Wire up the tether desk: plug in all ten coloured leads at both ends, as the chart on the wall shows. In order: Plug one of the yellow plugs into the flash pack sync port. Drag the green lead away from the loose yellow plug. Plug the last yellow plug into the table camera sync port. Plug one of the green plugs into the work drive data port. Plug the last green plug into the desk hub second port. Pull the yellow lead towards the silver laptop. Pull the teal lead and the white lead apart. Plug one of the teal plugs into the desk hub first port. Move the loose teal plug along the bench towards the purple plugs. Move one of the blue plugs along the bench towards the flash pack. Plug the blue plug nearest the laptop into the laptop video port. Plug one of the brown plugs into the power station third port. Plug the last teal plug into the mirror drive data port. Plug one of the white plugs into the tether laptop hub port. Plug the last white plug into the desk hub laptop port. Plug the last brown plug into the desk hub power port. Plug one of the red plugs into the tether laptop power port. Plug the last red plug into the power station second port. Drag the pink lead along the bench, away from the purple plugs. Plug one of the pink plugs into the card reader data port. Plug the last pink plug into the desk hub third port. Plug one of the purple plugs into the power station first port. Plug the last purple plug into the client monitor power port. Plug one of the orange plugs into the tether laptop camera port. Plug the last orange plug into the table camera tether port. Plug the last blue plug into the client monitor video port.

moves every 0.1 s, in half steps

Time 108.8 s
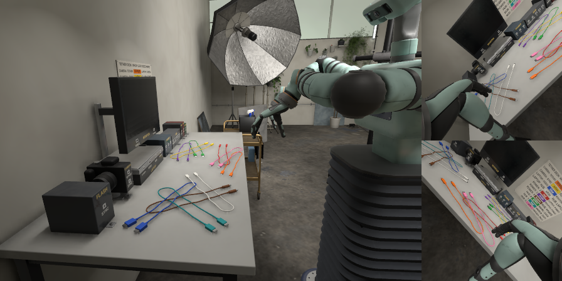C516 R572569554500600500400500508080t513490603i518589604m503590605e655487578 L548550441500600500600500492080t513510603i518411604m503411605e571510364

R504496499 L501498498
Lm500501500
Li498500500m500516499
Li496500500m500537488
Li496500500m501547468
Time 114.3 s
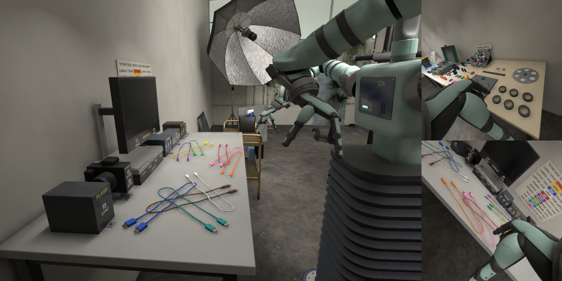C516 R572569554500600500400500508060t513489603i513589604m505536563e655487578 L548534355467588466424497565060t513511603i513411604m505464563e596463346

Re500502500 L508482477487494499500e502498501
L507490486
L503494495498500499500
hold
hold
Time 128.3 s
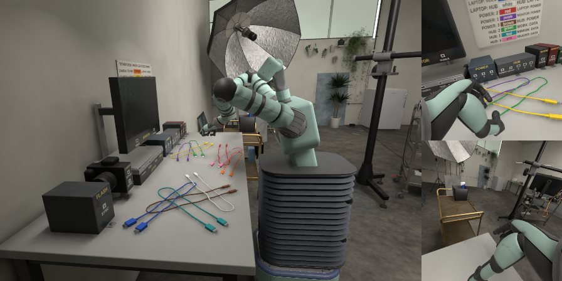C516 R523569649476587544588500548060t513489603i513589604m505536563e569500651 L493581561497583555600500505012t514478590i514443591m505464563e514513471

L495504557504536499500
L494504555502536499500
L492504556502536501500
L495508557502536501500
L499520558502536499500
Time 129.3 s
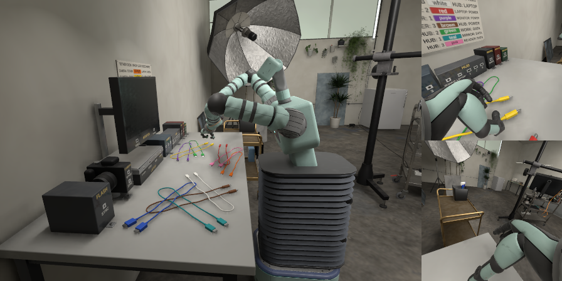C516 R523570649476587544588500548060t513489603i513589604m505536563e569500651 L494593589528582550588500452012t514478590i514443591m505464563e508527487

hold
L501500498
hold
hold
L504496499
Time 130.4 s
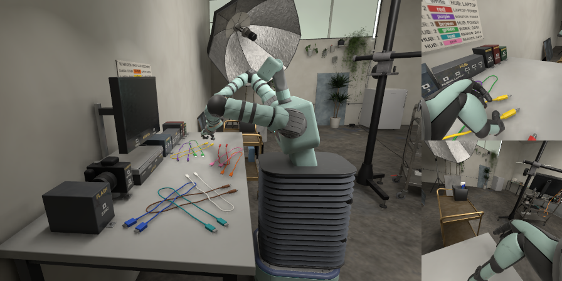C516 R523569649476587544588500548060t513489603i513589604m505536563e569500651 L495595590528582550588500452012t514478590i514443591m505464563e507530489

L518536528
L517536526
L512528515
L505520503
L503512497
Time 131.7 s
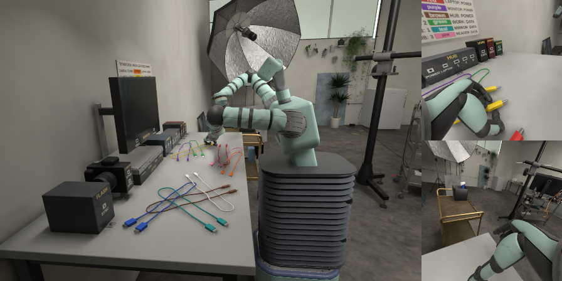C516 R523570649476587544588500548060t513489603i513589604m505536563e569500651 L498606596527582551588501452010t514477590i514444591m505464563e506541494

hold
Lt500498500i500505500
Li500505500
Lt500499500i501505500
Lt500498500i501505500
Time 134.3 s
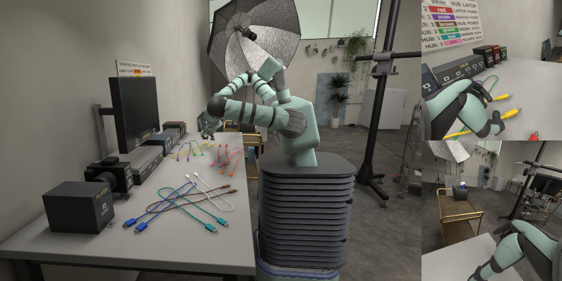C516 R523570649476587544588500548060t513489603i513589604m505536563e569500651 L494594589528582551587501451011t515478591i515443592m505464563e507531487

hold
hold
L503496497
hold
L501496498
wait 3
L511512511500502500500
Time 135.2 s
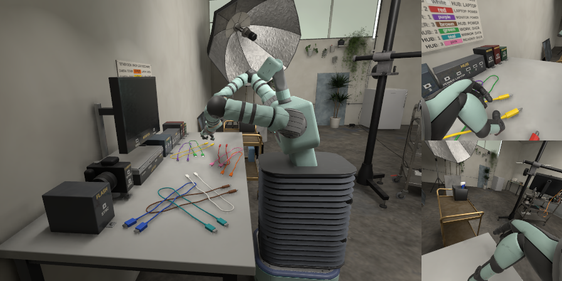C516 R523569649476587544588500548060t513489603i513589604m505536563e569500651 L494595589528582550587501451011t515478591i515443592m505464563e507530486

L519528526500506500500
L521534532
L520532530
L513528517500500500500
L505520503
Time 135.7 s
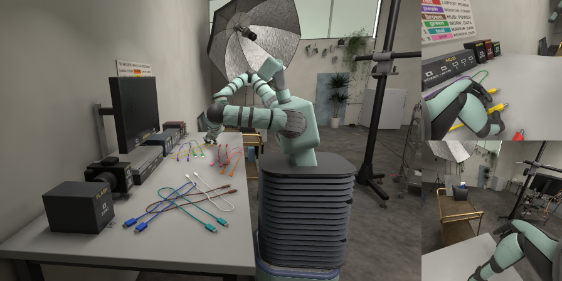C516 R523570649476587544588500548060t513489603i513589604m505536563e569500651 L499604596530582549586500449011t515478591i515443592m505464563e506538494

L503512497e500508506
L501504498e500504508
L501500498
hold
hold
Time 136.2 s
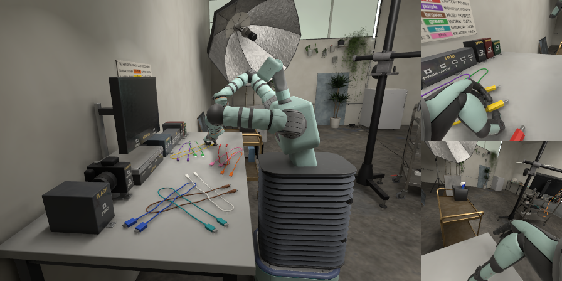C516 R523570649476587544588500548060t513489603i513589604m505536563e569501651 L499606596529582549586500449011t515478591i515443592m505464563e506540494

hold
hold
Lt500495500i500505500
L502498499
Li501505500
L503498497i501505500
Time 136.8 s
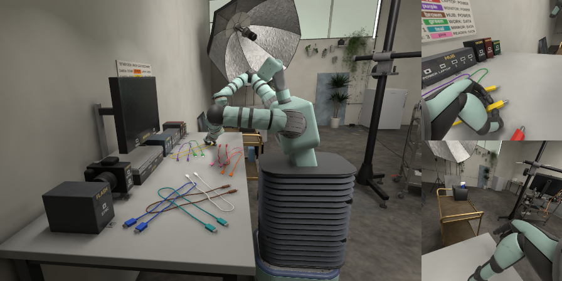C516 R523570649476587544588500548060t513489603i513589604m505536563e569501651 L499606596529582549586500449004t515473591i515448592m505464563e506540494

Li501505500
Lt500499500i500505500
Li499500500
L501494498t501493495i502508495m500500498
L501484498t502485490i504515489m500500497
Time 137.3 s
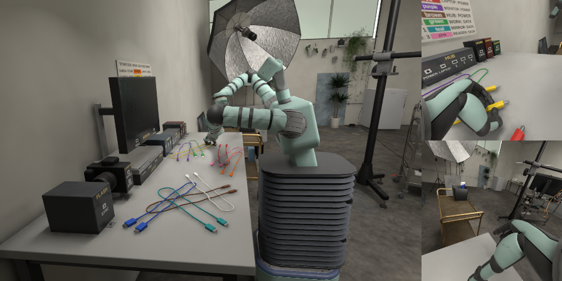C516 R523570649476587544588500548060t513489603i513589604m505536563e569501651 L499605595529582549586500449001t515472590i516453591m505464562e506540494

L501468498500498500500t503479487i505521485
L503438495500486500500t503479487i504520485m500500497
L504416491500476500500t502481488i504519486m500500497
L500422475500470500500t501485491i503515490
L494440456500466500500t502483490i504517488m500500497
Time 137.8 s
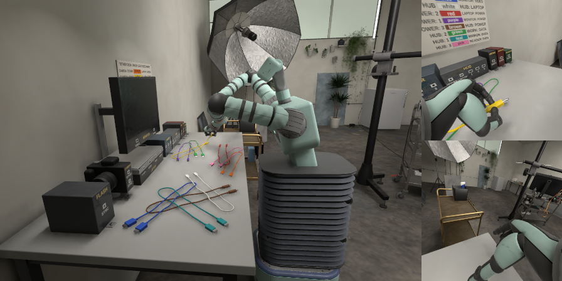C516 R523570649476587544588500548060t513489603i513589604m505536563e569500651 L498588592519582554594500466000t515471590i516453592m505464557e508528491

L488462441500464500500t502481487i504519485
L484478432500464500500t503479485i505521483m500500497
L483490428500462500500t503478485
L485496428500462500500m500499498e507480471
L485498429500464500500
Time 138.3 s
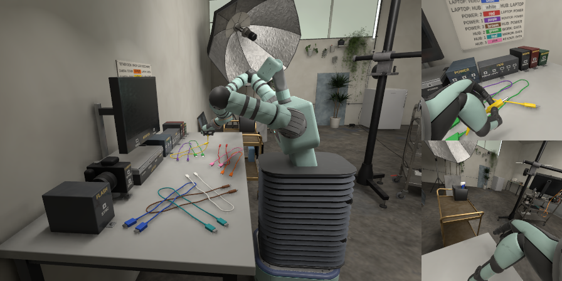C516 R523569649476587544588500548060t513489603i513589604m505536563e569501651 L492584574499581558600500501000t515471590i516454592m505463554e510520481

L485498428500464500500
L483498428498462501500
L483498428498462501500
L483498428499464498500
L483498428499464498500
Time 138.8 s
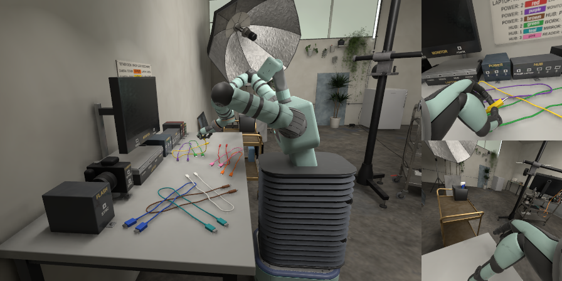C516 R523570649476587544588500548060t513489603i513589604m505536563e569501651 L486584554480581555594499535000t515471590i516454592m505463553e512516473

L485498428498462501500
L485498429498462501500
L483498430500464500500
L481498430500462500500
L483498430498462501500
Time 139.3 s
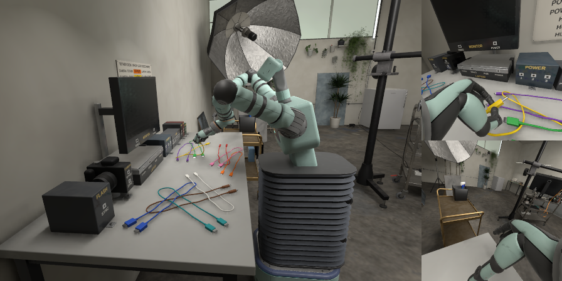C516 R523569649476587544588500548060t513489603i513589604m505536563e569501651 L480584535462581545576499565000t515471590i516454592m505463553e514514467

L483498430498464501500
L483498428498462501500
L481498430500462500500
L481498430500462500500
L483498430498462501500
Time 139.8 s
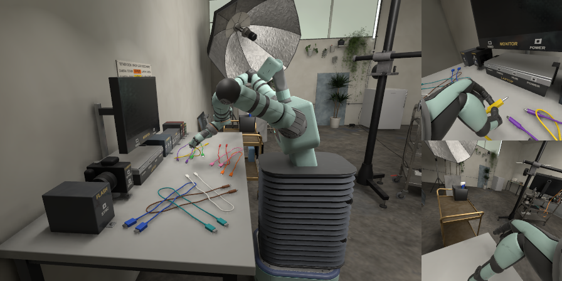C516 R523569649476587544588500548060t513489603i513589604m505536563e569501651 L474584515449581529548499587000t515471590i516454592m505463553e516513461

L483496430498464501500
L482496432500464500500
L481496430500464500500t503480485i505520484m500499499
L482498432498464501500t502483489i504516488
L487496443498472501500t501487492i503513491m500499498
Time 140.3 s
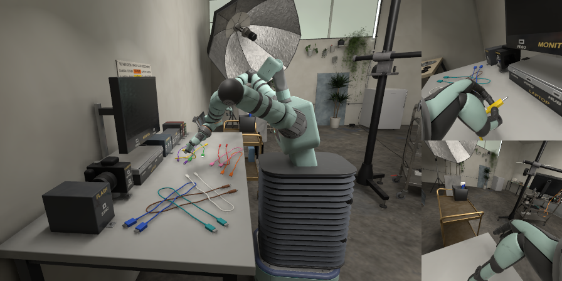C516 R523569649476587544588500548060t513489603i513589604m505536563e569501651 L469584496442581510517500599000t515471590i515454592m505462553e518513455

L490496457500482500500t501490494i502511493
L495496474501490502500
L500498492m500500501
L502498499498500501500
hold
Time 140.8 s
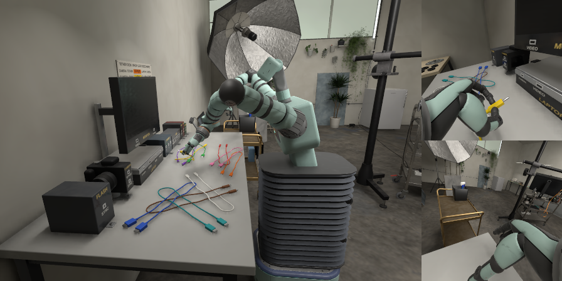C516 R523569649476587544588500548060t513489603i513589604m505536563e569501651 L467583491441581506511500599001t515472590i517454592m505462552e519513453

hold
B500503500
B500510500
B500519500
L502498491502500499500 B500529500
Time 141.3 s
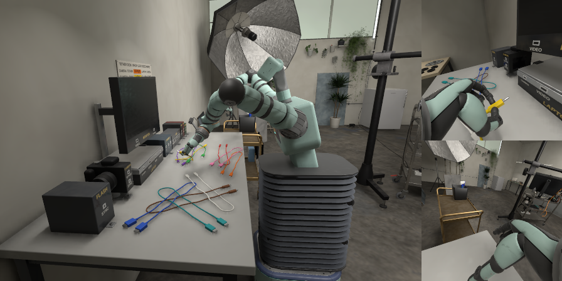C516 R523570644476587544588500548060t513489603i513589604m505536563e568500646 L467583486441581506511501599001t515472590i517454592m505462552e518513449

B500538500
B499545500
B499552501
B500558501
L501498498 B500562500
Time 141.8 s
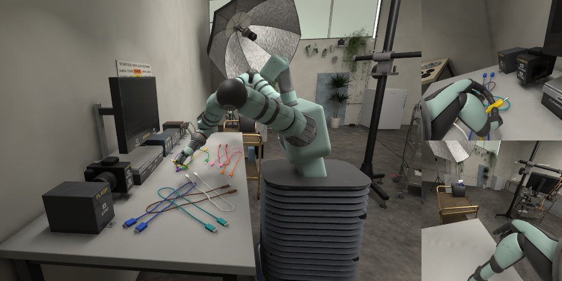C516 R519569615476587544588500548060t513489603i513589604m505536563e565500620 L464583457441581506510500599001t515472590i517454592m505462552e516513422

B499564500
B499566500
B499567500
B500565501
B500562501
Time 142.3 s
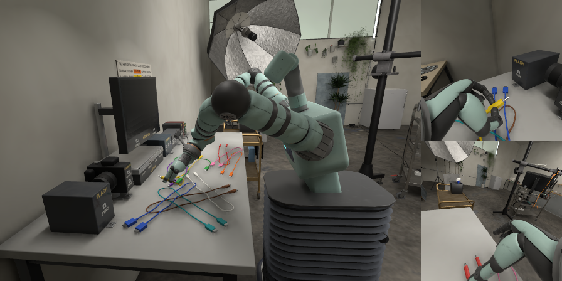C516 R516569578476586544588500548060t513489603i513589604m505536563e561501584 L460583420441581506510500599001t515472590i517454592m505462552e512513386

B499557500
B499552500
B500545500
B500537500
B500529500
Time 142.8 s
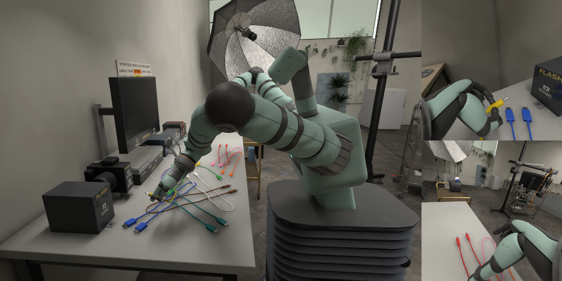C516 R513569552476586544588500548060t513489603i513589604m505536563e559500556 L457584395441581507510499599001t515472590i517454592m505462552e509513359

B500519500
B500510500
hold
hold
hold
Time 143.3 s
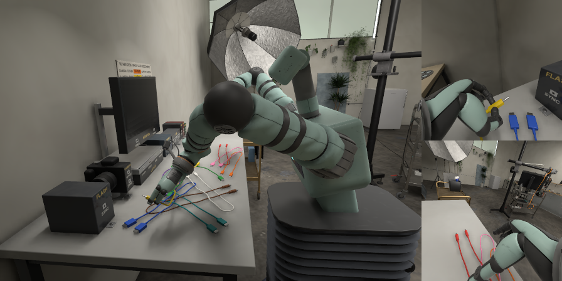C516 R513570549476587544588500548060t513489603i513589604m505536563e558501551 L457583392441581506510500599001t515472590i517454592m505462552e509513353

hold
hold
hold
L486502502t502489495
L466508505
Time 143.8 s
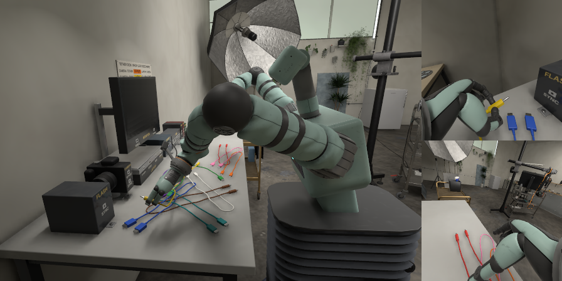C516 R513569549476587544588500548060t513489603i513589604m505536563e558500551 L454584392441581506510500599001t516472590i517454592m505462552e508514354

L446514508t502488494i501512492
L430516510t502485492i501514490
L424518510t503483490i503516488
L428518509t503481488i504517487
L444514509501502502500t503479487i504519485
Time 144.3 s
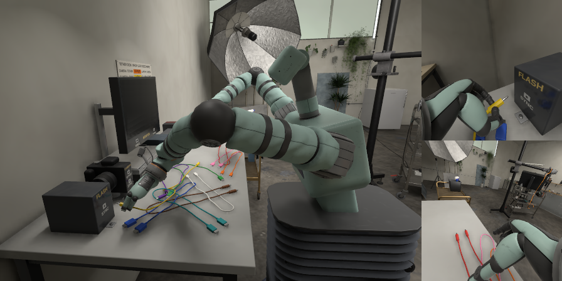C516 R512570549476587544588500548060t513489603i513589604m505536563e558501551 L435590395442581506510500599001t516471590i516454592m505462552e502522362

L462508506t503477485i505520483
L478502504
L492500500
L498498499t503479486i505520484
Lt502483489i504516488m500500499
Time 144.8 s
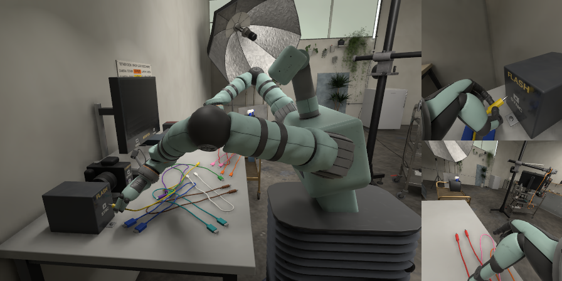C516 R512569549476587544588500548060t513489603i513589604m505536563e558500551 L430591396441581506511500599001t516471590i515454592m505462552e500525364

L500496500t501487492i503513491
Lt501490494i502510493
hold
Lm500500501
hold
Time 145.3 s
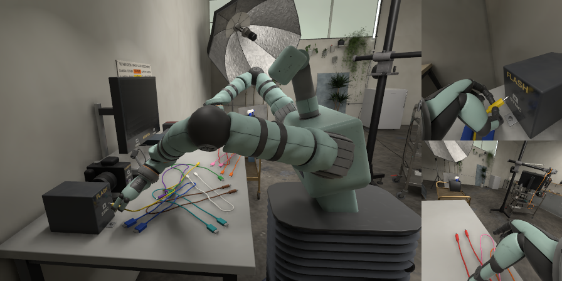C516 R512569549476587544588500548060t513489603i513589604m505536563e558500551 L430591396441581506511500599001t517472590i518453592m505462552e500525364

hold
hold
hold
hold
hold
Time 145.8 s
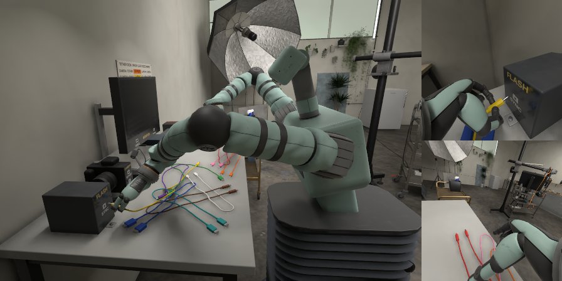C516 R512569549476587544588500548060t513489603i513589604m505536563e558500551 L430591396441581506511500599001t517472590i518453592m505462553e500525364

hold
hold
hold
hold
L501498498500500494500
L500496500499500488500
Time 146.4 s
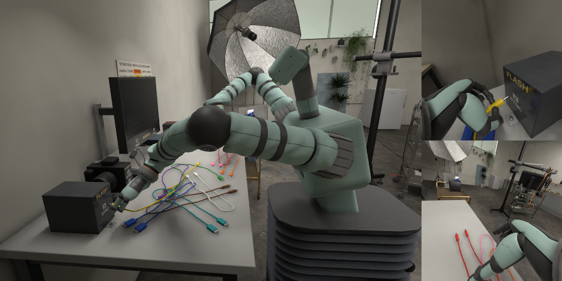C516 R512569549476587544588500548060t513489603i513589604m505536563e558500551 L430591396444583506511500599001t517472590i518454592m505462553e500525365

L498496501498502484500
L498496501499502482500
L498496501499500482500
L498496501497500482500
L498496499497500482500
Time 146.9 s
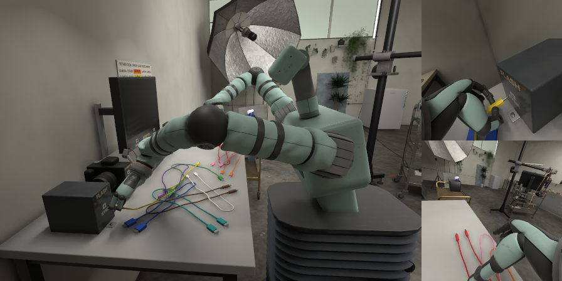C516 R512569549476587544588500548060t513489603i513589604m505536563e558500551 L429592396460591505511500599001t517472590i518454592m505462553e499525368

L498496499500500484500
L498496501498500486500
L498496501499500488500
L498496501500500492500
L498496499
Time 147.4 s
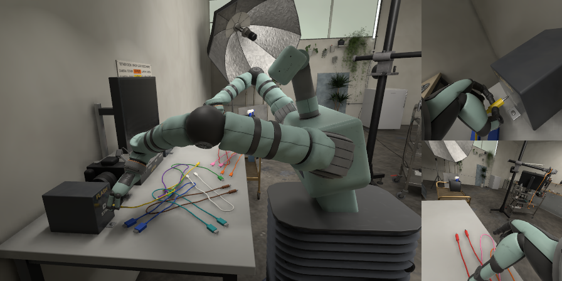C516 R512570549476587544588500548060t513489603i513589604m505536563e558500551 L428592397470595504511500599001t517472590i518454592m505462553e498526372

L495496497
L493496498
L494498500500496500500
L494496502500492500500
L496496501t502488494i501512492
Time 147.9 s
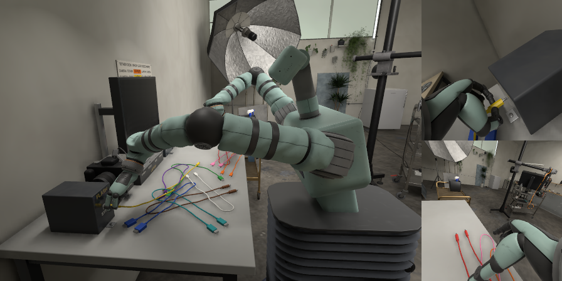C516 R513569549476587544588500548060t513489603i513589604m505536563e558500551 L427591397471596503507500600001t516472590i517453592m505462553e497527375

Lt502486492i501514490
Lt503484491i502516489
Lt503481489i504517488
Lt504479487i505519485
Lt504477485i505520483
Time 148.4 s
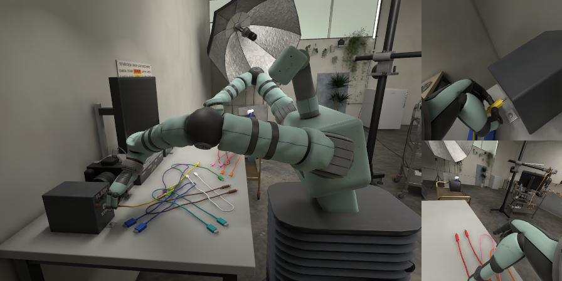C516 R513569549476587544588500548060t513489603i513589604m505536563e558500551 L426591397470595503507500600001t516471590i516454592m505462553e497527375

hold
hold
L497498497501496502500
L493498498501494502500
L491496498500494500500
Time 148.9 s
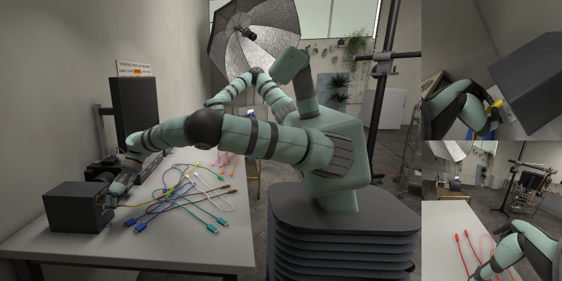C516 R513569549476587544588500548060t513489603i513589604m505536563e558501551 L426591397470595502505499600001t515471590i516454592m505462553e497528376

L493496498501494502500
L491498498501494510500
L491498498500496516500
L489498499501498520500
L487498497503500520500
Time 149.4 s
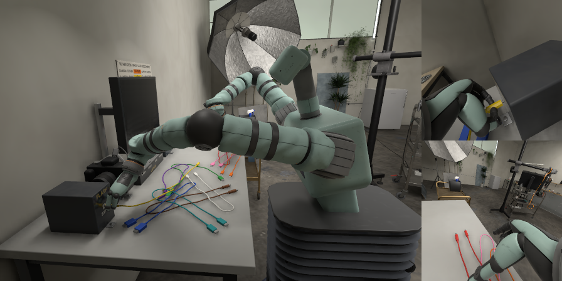C516 R513569549476587544588500548060t513489603i513589604m505536563e558501551 L424591397458591502501499600001t513471590i515453592m505462553e497528376

L487498497503500520500
L487498499501500520500t504478484i505521482
hold
L492496500501500504500
hold
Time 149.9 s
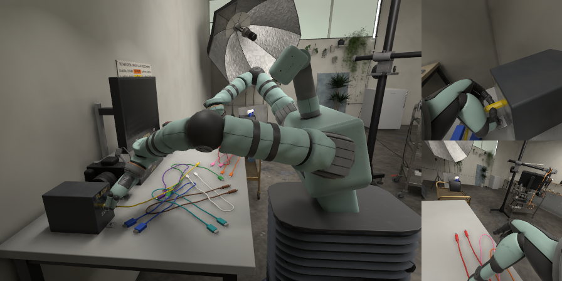C516 R513569549476587544588500548060t513489603i513589604m505536563e558501551 L423591398449586503501497600001t512470590i515453592m505462553e497529374

hold
R487502483t500505501i500496501e475506492 L496496499t503488494i503513493
R471506462498502499500e453514486 L499496498t500501500i500501500
R453512442t500505501i500495501e431522475 L499496498i500499500
R443516426496502499500t500506498i500493497e419524460 L502498499t500502500i500499500
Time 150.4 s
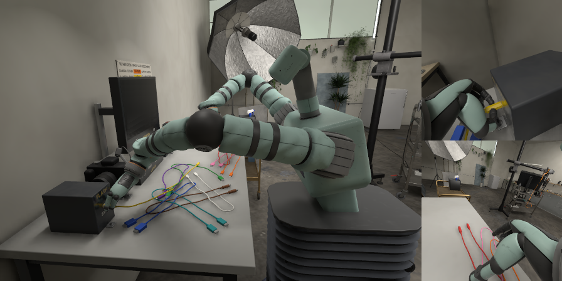C516 R505572540478587543588499547052t513495604i513583605m505536563e548503548 L423591398449586503501497600002t512472590i515451592m505462553e497528373

R439516419493504498500t500506497i500494496 L504498499t501502500i500498500
R440516417493504498500t500506494i500495494 L508494498t501503500i500498500
R441516419494502500500t500504494i500496494 L518484497t501507501i499493499m500501504
R441514419494502500500t500504493i500496494 L530472496t501504501m500500505
R441514419494502500500t500505493i500496494 L548454487500496500500t501502500i499496499m500500505
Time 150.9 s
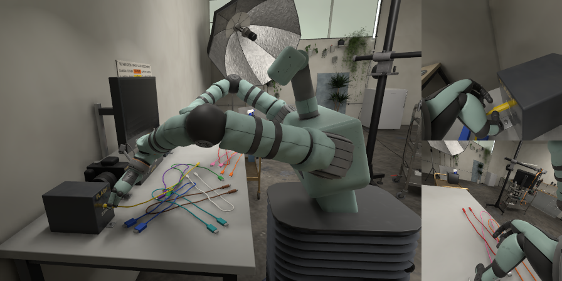C516 R487577517482590540590499543038t513504596i513573596m505536563e528508531 L427587397448586503501497600011t513477591i514445592m505462556e499524371

R439516419494502500500t500506493i500496494 L567446478500490500500t501499500i500499500m500500505
R439518419494502500500t500505496i500495496 L574454461499480498500m500501504
R437522422494502500500t500506498i500495498 L575466449499470498500m500501503
R439534436494502500500i500495500 L575474438498466499500m500501502
R445548457494500500500t500504499i500495500 L572480435497466497500
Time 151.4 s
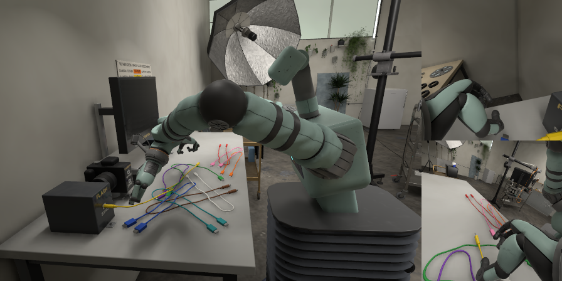C516 R469586497486592536592499540026t513512591i513566591m505536563e514519508 L447577383449585491479498598010t514476590i514444592m505464562e507512359

R463548487t500505500i500495500 L572484435499464496500m500500501
R482538509i501495500 L574484435499464496500
R493524514i501495500 L574482435499464496500
R501510510499500502500t501502500i501495500 L573482433497464497500
R502502506t501502500i501495500 L571484431498464499500
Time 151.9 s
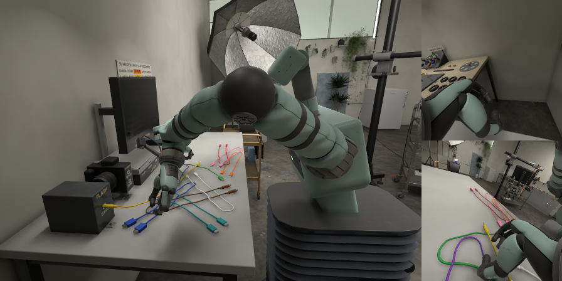C516 R465594498485593534591500540017t514517591i514558591m505536563e510528504 L467573364456586475449498586010t514476590i514444592m505463562e516507346

Rt500502500i500495500 L571484431499464498500
R502500501t500504500i500495500 L571484433499464496500
Rt500504500i500495500 L568484436499466496500
Rt501504499i501495500 L555486450498474499500
Rt501504500i501495500 L539490467498482499500
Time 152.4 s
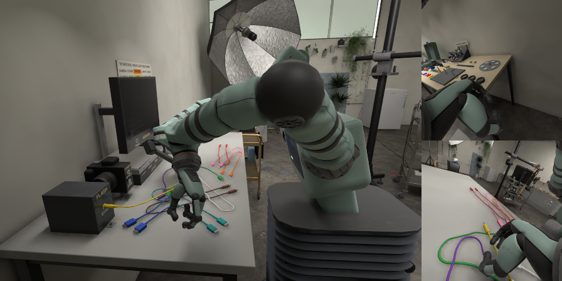C516 R465594498485593534591500540008t514523590i515551592m505536563e510528504 L483570347465587464427499568010t514476590i514444592m505463562e529506333

Rt501504500i501496500 L523494484
Rt500504500i500497500
Rt500504500 L502496499
Rt500504500
Rt500504500
